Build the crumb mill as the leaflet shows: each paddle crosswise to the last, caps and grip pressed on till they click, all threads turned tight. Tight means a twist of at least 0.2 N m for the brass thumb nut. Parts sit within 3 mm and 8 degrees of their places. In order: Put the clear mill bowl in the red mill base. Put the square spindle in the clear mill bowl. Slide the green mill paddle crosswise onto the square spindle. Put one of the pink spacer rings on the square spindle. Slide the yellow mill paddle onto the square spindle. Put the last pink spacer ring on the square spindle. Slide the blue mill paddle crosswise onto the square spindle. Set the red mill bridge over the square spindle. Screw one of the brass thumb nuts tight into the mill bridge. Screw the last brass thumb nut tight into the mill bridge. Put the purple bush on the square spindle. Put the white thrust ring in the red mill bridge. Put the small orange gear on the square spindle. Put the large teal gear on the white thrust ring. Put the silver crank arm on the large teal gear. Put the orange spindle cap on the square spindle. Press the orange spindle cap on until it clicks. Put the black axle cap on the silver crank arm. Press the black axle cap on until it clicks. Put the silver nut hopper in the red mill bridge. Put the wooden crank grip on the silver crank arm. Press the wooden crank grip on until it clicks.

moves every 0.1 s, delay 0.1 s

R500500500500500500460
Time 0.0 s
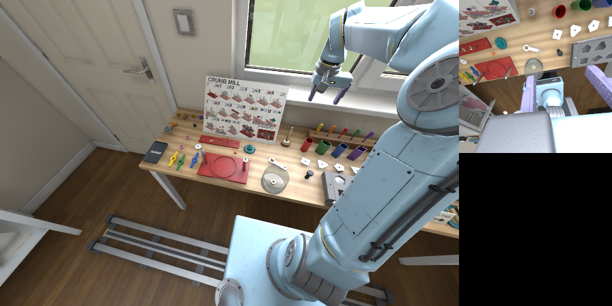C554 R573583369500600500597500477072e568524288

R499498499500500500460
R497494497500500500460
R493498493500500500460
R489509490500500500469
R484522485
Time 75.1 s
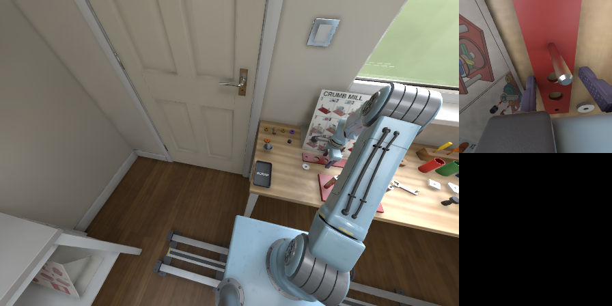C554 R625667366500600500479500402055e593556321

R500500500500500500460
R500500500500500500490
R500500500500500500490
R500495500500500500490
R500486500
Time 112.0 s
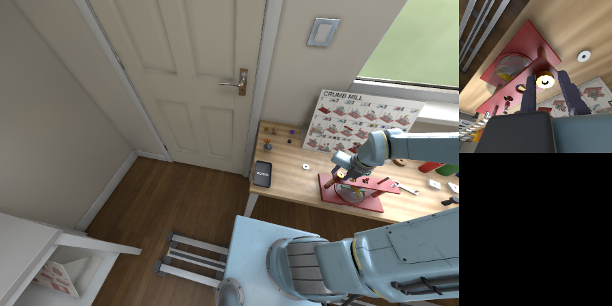C554 R611637320500600500426499567027e603530261

R501500499
hold
hold
R501500499499504499500
R499500497500524500500
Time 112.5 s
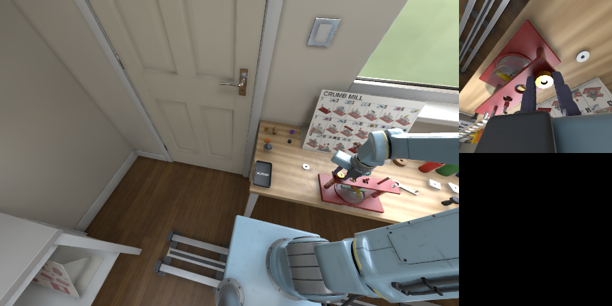C554 R611637320500600500426499568026e603530261

R497501496500545500500
R495501497500554500500
R495501498500557500500
R494500499500557500500
R495500501500556500500
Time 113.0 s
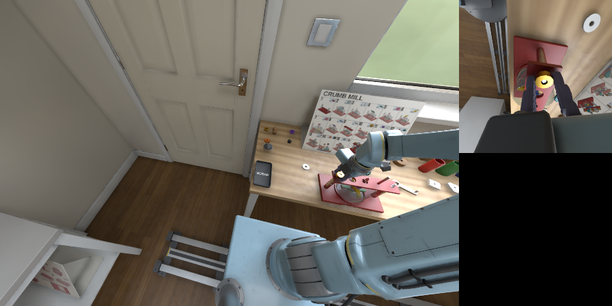C554 R609637319500600500503500600026e593525266

R495500502500556500500
R496500503500555500500
R496500504500555500500
R497500505500556500500
R499500506500556500500
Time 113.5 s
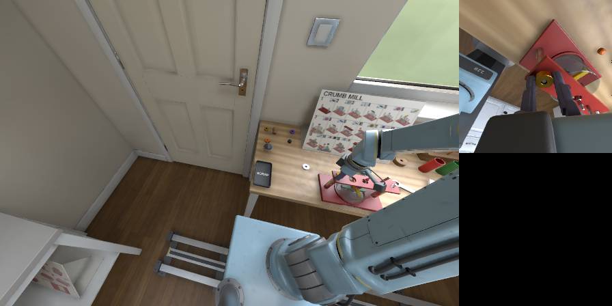C554 R606637321500600500588500548026e585524272

R500500506500557500500e494500509
R501500506501556500500
R502500506501556500500
R504500506500556500500
R505500505500555500500
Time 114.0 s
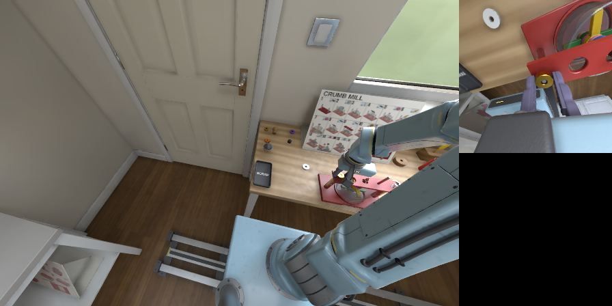C554 R606637324500600500585500447026e581524277

R506500504500556501500
R507500503501555501500
R507500501501555500500
R507500500501555500500
R507500499500555500500
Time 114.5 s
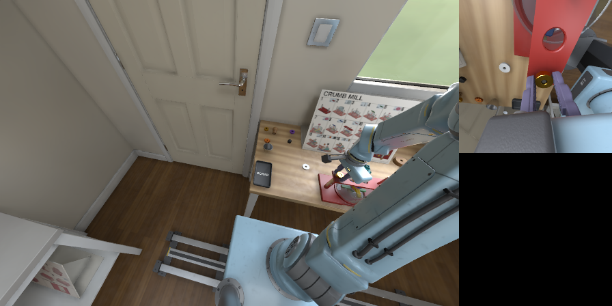C554 R609637325500600500496500400026e578524282

R507500498500555500500
R506500496501555500500e496500503
R505500495501556500500
R504500494500556500500
R503500494500555500500
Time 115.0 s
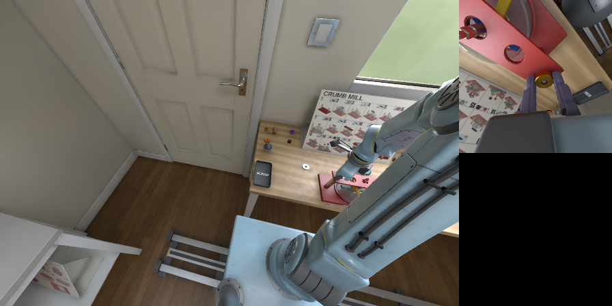C554 R612637324500600500412500453026e574524285

R501500494500555500500
R500500493500556500500
R499500494500555500500
R498501494501551501500
R498500497501532500500
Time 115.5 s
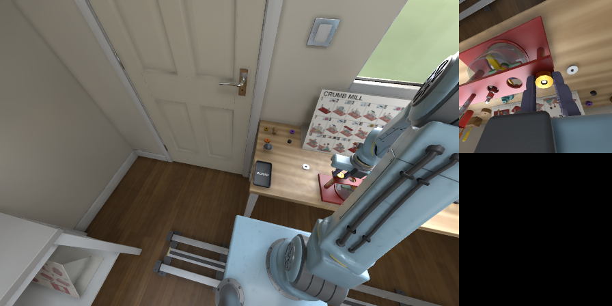C554 R612637321500600500415500553026e569524288

R499500499500511500500
hold
hold
R500500500500500500510
R500500500500500500508
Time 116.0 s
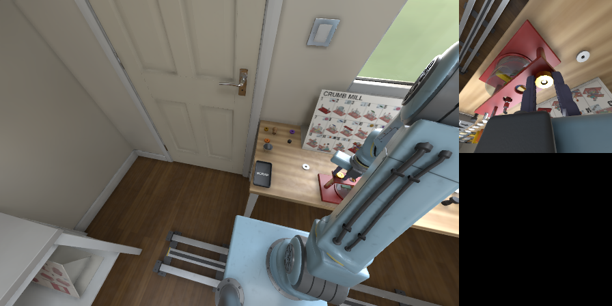C554 R611637320500600500426500568026e568524288

hold
R500500500
R502500501500487500500
R504500503500464500500e511500495
R505500505500447500500e514500493
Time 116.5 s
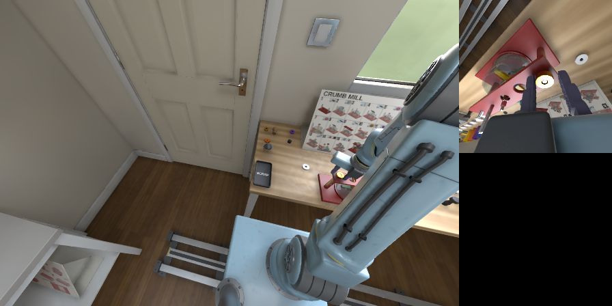C554 R612637321500600500412500548034e570524287

R503500506500442500500e513501494
R500500508499442499500e510501496
R499500508500441499500
R497500507500442500500
R496500506500443500500
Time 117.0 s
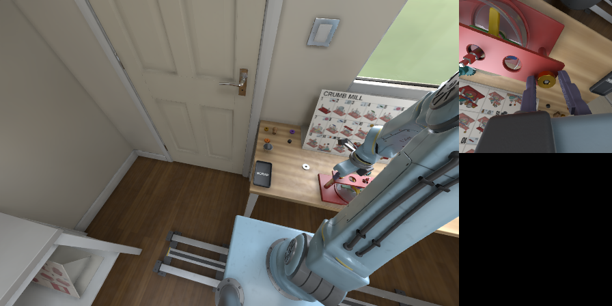C554 R612637324500600500417500444034e576524284

R494500506500442499500
R493500504499441499500
R493500501499442500500
R493500499500442500500
R494500498500455500500
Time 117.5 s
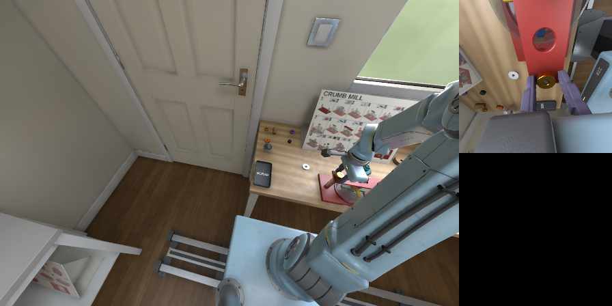C554 R609637326500600500512500401034e579524281

R497500499500479500500
R499500499500494500500
R500500499
hold
R500500500500501500466
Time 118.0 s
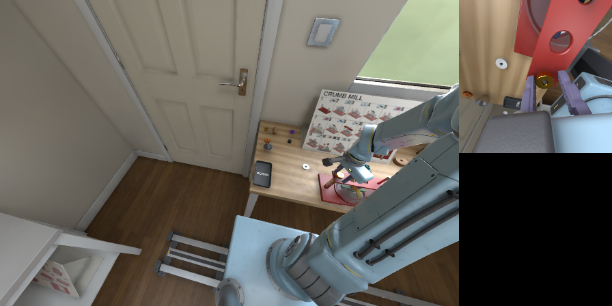C554 R608637325500600500531500405034e579524280

hold
hold
hold
hold
hold
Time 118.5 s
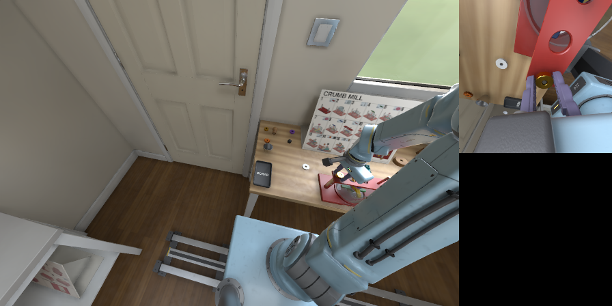C554 R608637325500600500530500405026e579524280

R502500500500512500500
R504500500500534500500
R506500500500549500500e498501505
R506500499500554501500
R506500498500555501500
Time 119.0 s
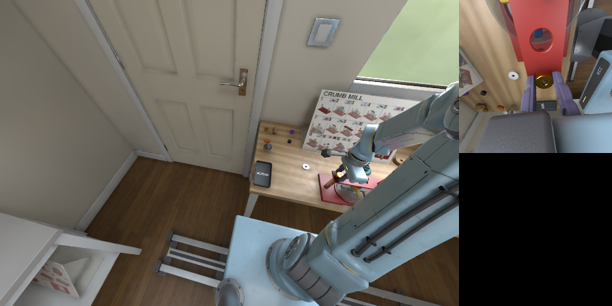C554 R610637325500600500468500405026e578524282

R505500497500556500500
R504500496500556500500
R504500495501555500500
R503500495501544500500
R501500498500521500500
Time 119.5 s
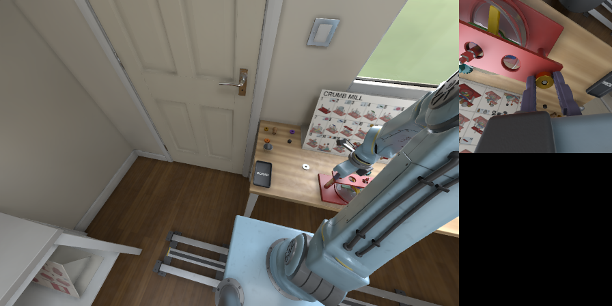C554 R612637323500600500404500472026e574524285

R501500500500505500500
hold
hold
R501500501
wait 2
R501500501500500500512
hold
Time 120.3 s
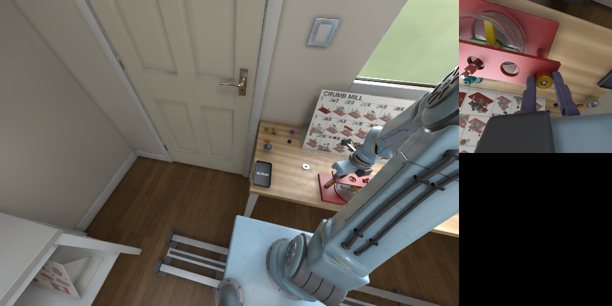C554 R612637323500600500403500476026e574524285

hold
hold
R500497500
R501492500
R502487501500499500500
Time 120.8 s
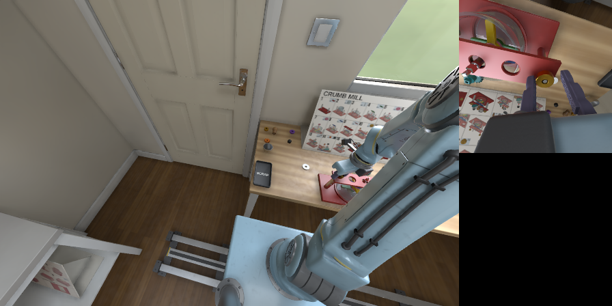C554 R612636323500600500403500476037e573524284

R501483502500497500500
R497486504500493500500
R493493508500489500500
R490501514500483500500
R486505521500477500500
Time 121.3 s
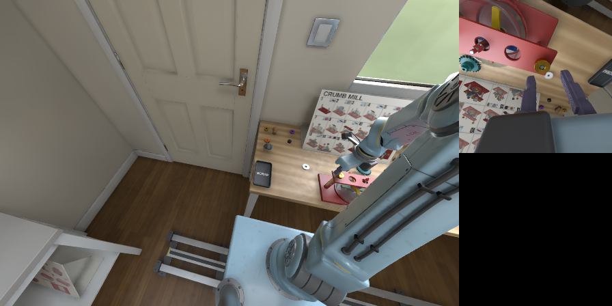C554 R610631327500600500408500460037e571523282

R483507525500473500500
R481508527500471499500
R481508528500470499500
R481507527500471500500
R481507527500471500500e506507514
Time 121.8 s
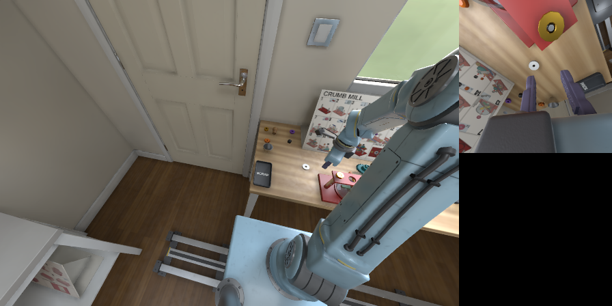C554 R600635341500600500442500419037e572526290

R481507527500471500500
R482508527500470500500
R481508527500470500500
R481507528500471500500
R481507527500471500500
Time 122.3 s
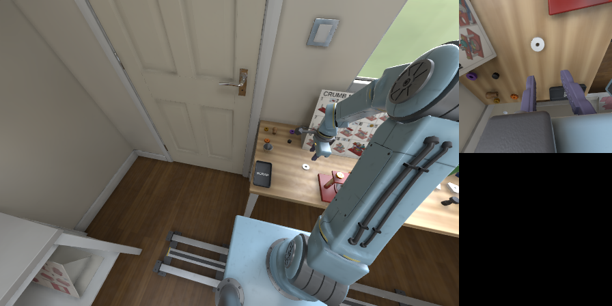C554 R590639356500600500494500400037e574531299

R481507527500471500500
R481507528500471500500
R481508528500470500500
R481508528500470500500
R481507527500470500500
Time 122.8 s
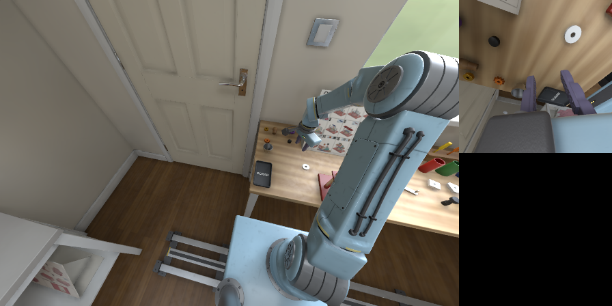C554 R580643371500600499548500412037e575538310

R482507527501471500500
R481508527501471500500
R481508527500470500500
R481507528500470500500e503520520
R481507528500471500500e502521520
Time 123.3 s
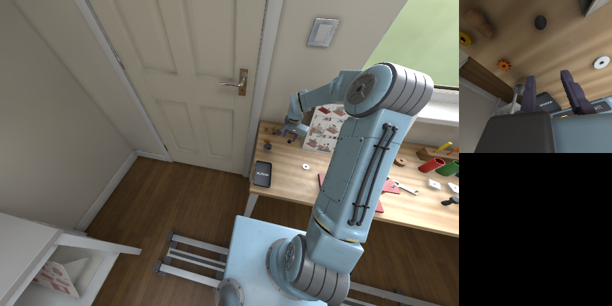C554 R569647386500600500587500451037e576547320

R481508527500471499500e500521520
R481508527500470499500e498521520
R481507528501470500500e496522520
R481507527501471500500
R482507526500471500500
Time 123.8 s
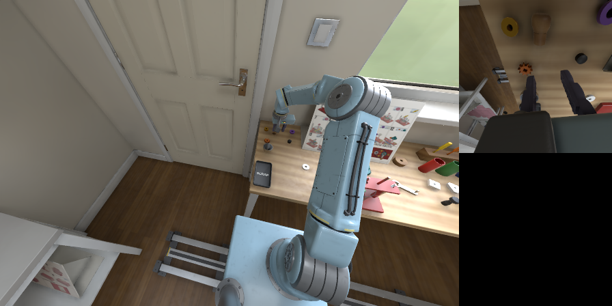C554 R559651401500600500600500505037e574559331

R481508527500471500500
R483508525500473500500
R486508520500476500500
R491509514500482500500
R494512508501489500500
